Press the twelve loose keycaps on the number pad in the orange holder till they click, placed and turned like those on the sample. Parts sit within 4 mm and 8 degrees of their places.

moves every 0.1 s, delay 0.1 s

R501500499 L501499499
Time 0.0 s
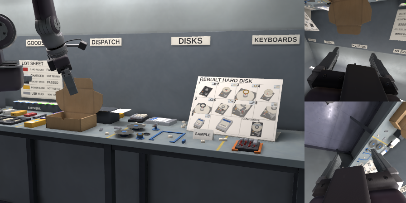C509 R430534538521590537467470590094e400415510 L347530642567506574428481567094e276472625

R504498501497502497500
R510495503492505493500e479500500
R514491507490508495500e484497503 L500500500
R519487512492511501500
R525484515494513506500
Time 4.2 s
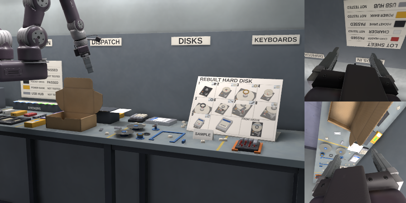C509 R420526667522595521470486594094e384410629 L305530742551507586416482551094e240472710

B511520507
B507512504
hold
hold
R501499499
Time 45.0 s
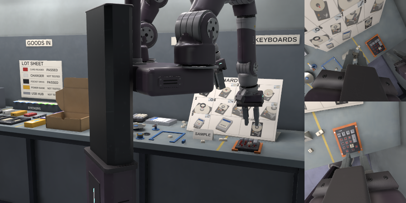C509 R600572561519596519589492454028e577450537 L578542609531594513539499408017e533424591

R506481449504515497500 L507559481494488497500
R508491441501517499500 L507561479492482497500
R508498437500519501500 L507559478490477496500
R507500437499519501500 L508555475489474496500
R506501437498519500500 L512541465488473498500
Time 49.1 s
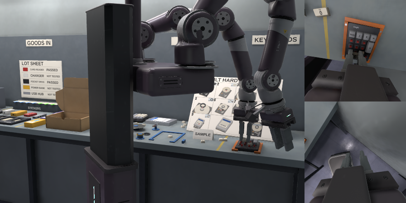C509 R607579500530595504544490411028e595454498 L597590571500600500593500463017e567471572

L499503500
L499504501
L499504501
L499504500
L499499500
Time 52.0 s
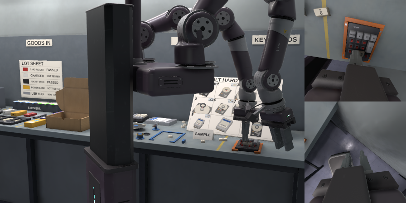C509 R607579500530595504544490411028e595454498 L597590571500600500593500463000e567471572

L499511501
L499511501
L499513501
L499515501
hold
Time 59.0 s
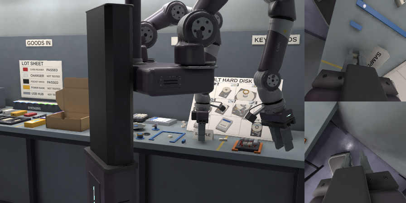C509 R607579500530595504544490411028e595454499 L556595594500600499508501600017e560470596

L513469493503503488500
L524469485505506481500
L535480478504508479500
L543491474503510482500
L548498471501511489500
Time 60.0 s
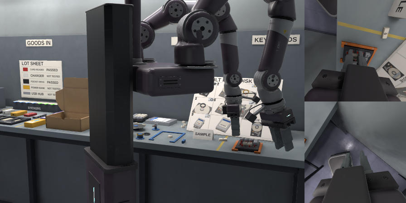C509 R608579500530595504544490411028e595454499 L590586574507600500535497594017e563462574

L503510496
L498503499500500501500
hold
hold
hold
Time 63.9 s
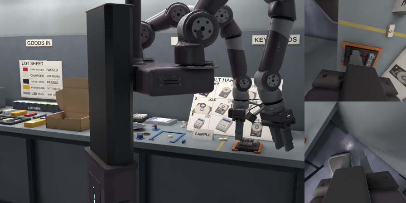C509 R608579500530595504544490411028e595454499 L591589572500600500537500593000e566468572

L499503500
L499506500
L499509501
L499510501500500499500
L499509500
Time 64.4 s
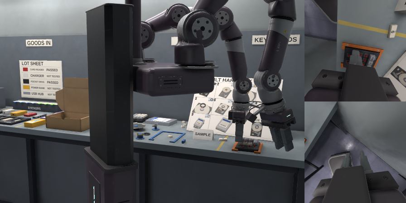C509 R607579500530595504544490411028e595454499 L591592572500600500537500593000e566470572

L499512500
L499513501
L498514501
hold
hold
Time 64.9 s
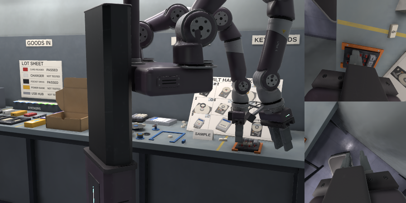C509 R607579500531595504544490411028e595454499 L591592572501600500537499593000e566471572

hold
L498515501
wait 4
L499516500
hold
hold
hold
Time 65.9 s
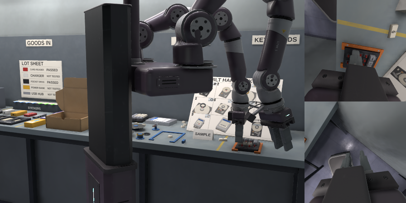C509 R607579500531595504544490411028e595454499 L591592572501600500537499593000e566471572

hold
L499504501
L499493500
L499490500
L499491500
L496496501
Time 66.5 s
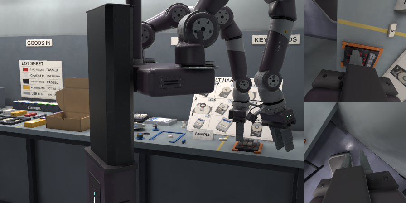C509 R608579500530595504544490411028e595454499 L592590572500600500537500593000e566468572

L497498501500500500522
hold
L500500501
hold
hold
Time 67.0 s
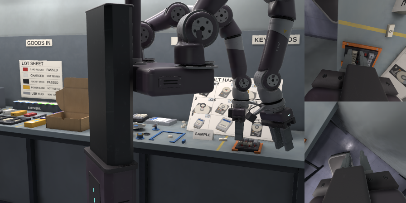C509 R608579500530595504544490411028e595454498 L591589572500600500537500593022e566468572

hold
L498500500500500500478
hold
hold
hold
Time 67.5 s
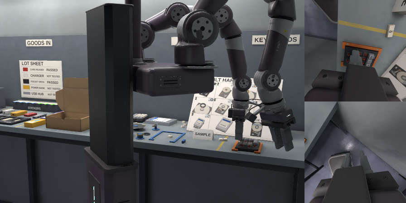C509 R607579500530595504544490411028e595454498 L591589572500600500537500593000e566468572

L499501501
L499503501
L498507500
L498510500
L499511500
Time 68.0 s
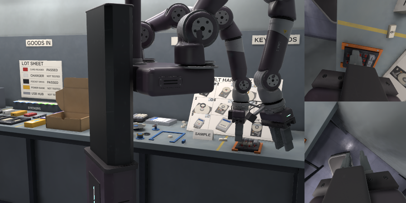C509 R607579500530595504544490411028e595454498 L591592572500600500537500593000e566469572

L499511501
L499513501
L499514501
L499515501
hold
hold
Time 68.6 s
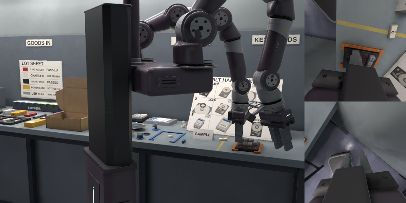C509 R607579500531595505544490411028e595454499 L591592572501600500537499593000e566471573

hold
L499504500
L499494501500500500500
L497487507500498496500
L495482513500496491500
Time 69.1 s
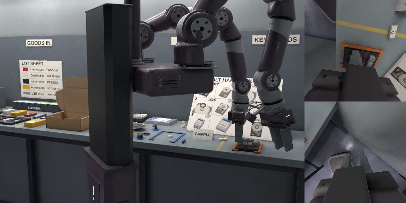C509 R608579500530595504544490411028e595454499 L591592572500600500537500593000e566470573

L492482515500496489500
L493483515501496488500
L490487523500493490527
L484493543501488496500
L480504555500485503500
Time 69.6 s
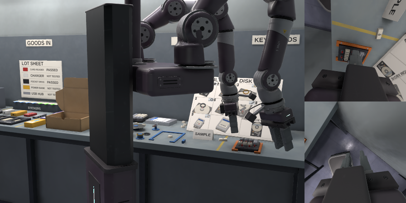C509 R607579500530595504544490411028e595454498 L588583581519598501528493596006e562460579

L482520549497486514500
L487529533496490518500
L493525516497495512500
L497516505
hold
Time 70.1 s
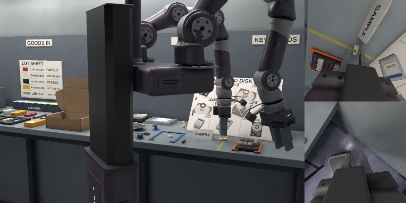C509 R608579500530595504544490411028e595454498 L581593601500600500509500600027e562469596

L499501499
hold
L499500500
hold
hold
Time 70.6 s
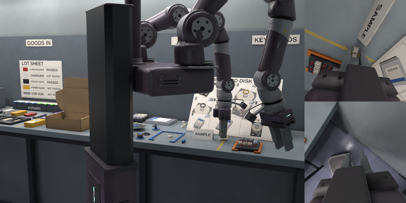C509 R607579500530595504544490411028e595454498 L581594601500600500509500600027e562471596

L499500500500501500500
L499501501
L499502501500502499500
L499503501
L499503501500501500500
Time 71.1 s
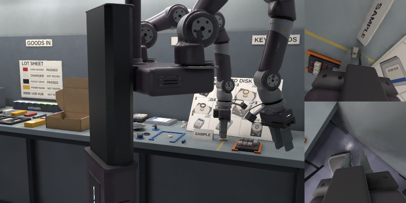C509 R607579500530595504544490411028e595454498 L581595602500600500510500599027e562471596

L499504500
L499504500
L499504500
L499504500
L499504500
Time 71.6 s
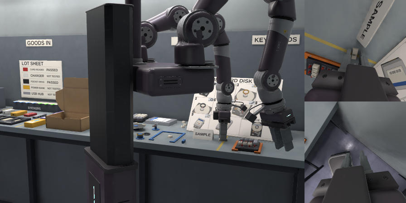C509 R607579500530595504544490411028e595454498 L581597602500600500511500599027e563474596

L499504500
L499504500
L499499500
hold
hold
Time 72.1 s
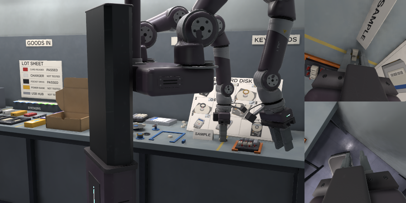C509 R607579500530595504544490411028e595454499 L581599602500600500511500599027e563475596

hold
hold
hold
L499499500500500500486
hold
hold
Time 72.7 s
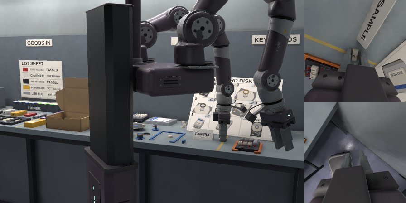C509 R607579500530595504544490411028e595454498 L581599602500600500511500599022e563475596

hold
hold
L499493500500500500495
L499485500500501500500
L499476500500505500500
L499471497500509498500
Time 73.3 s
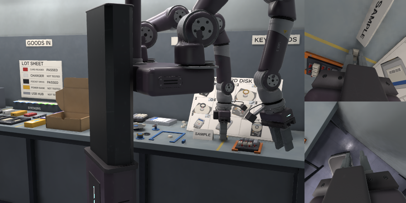C509 R607579500530595504544490411028e595454498 L581596602500600500512500599017e562472596

L503471487503516489500
L507475476506524482500
L507484476508531483500
L505493481509537489500
L504498486510546496500
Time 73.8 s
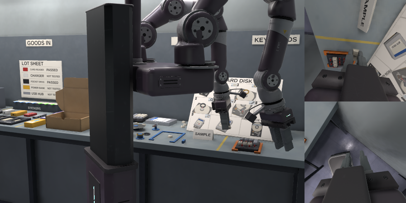C509 R607579500530595504544490411028e595454499 L583583594521598505544486589017e559459588

L503499489511552501500
L503499489511550502500
L503499488510544501500
L502499488510542501500
L502499488511544501500
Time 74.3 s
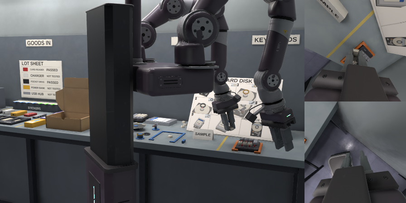C509 R608579500530595504544490411028e595454499 L586582587527596504594473520017e559459583

L503499489511545501500
L503500489511546501500
L503500489511548501500
L503500488512550501500
L503499488512548501500
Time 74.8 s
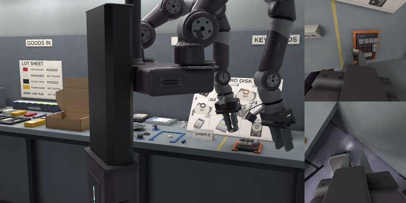C509 R607579500530595504544490411028e595454499 L588582581527596502576480438017e560459579

L503500487510544501500
L505502482506537508500
L506505478504531515500
L506509478504534517500
L505513481503539515500
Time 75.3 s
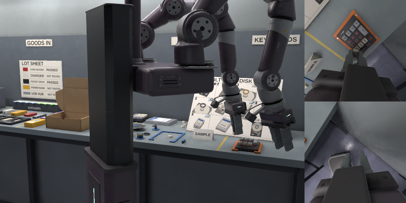C509 R607579500530595504544490411028e595454499 L591584572516599500513498401017e562461573

L502513488502533509500
L500510496501523504500
L498505499500512501500
hold
hold
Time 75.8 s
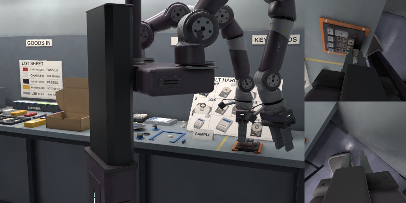C509 R607579500530595504544490411028e595454499 L593590567500600500464500407017e566469568

L499500501500500500500
hold
hold
L500500500
L501501499
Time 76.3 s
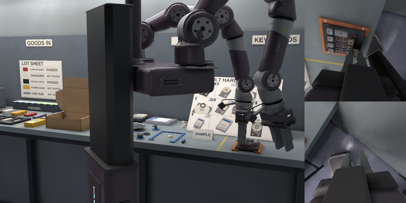C509 R608579500530595504544490411028e595454499 L593590567500600500463500407017e566469568

L501502498
L501502499
L500502500
L499503500
L498504500
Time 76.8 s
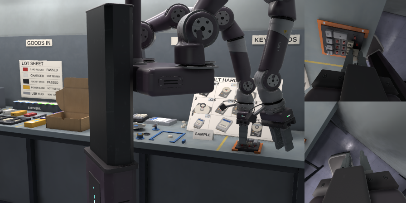C509 R608579500530595504544490411028e595454499 L594591566500600500463500407017e566471568

L498505500
L498505500
L499499500
hold
hold
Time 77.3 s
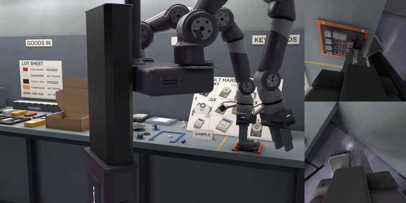C509 R607579500530595504544490411028e595454499 L594592566500600501463501407017e566472568

hold
hold
hold
L499499501500500500510
L499499501500500500505
hold
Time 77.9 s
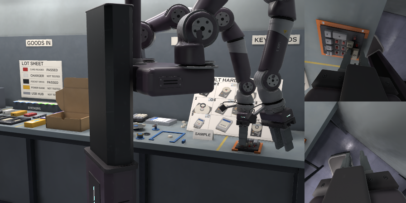C509 R607579500530595504544490411028e595454499 L594592566500600501464500407027e566471568

L498500500
L498499500
L498498500
L499496500
L499493500
L498492500
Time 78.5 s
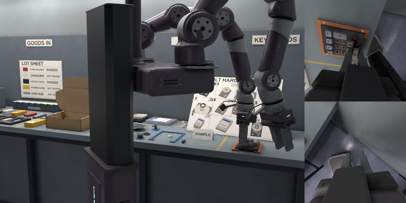C509 R608579500530595504544490411028e595454499 L594591566500600501464501407022e566471568

L498495501
hold
hold
hold
L499499500500500499478
hold
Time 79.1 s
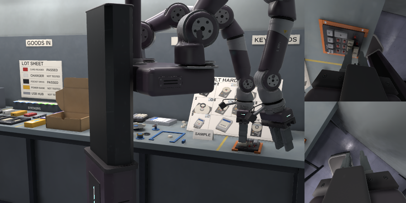C509 R608579500530595504544490411028e595454499 L593590566500600501464500407022e566469568

hold
hold
L499500500
L499503500
L499507501
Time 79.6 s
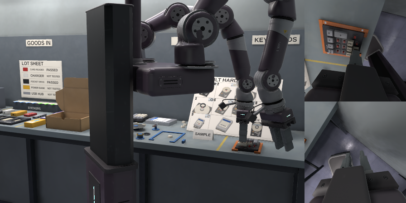C509 R607579500530595504544490411028e595454499 L594590566501600501464501407000e566469568

L499510501
L498511500
L498510500
L498512500
L498513500499500501500
